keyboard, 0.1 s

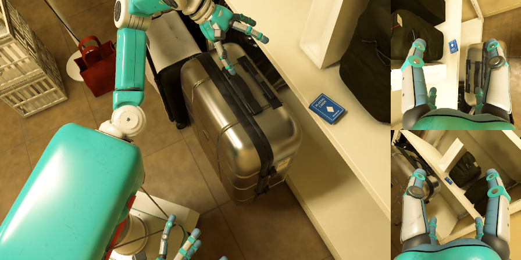R -80 751 98, 62 7 78, 78 5 -62, 126, tips 0 -73 123, 72 0 123, 0 72 123, -72 0 123. L 47 642 544, 65 73 -19, -39 12 -91, 126, tips 0 73 123, 73 0 123, 0 -73 123, -73 0 123. Camera 1724, -10 89 44, 99 11 0

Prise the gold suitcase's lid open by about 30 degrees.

L> w1
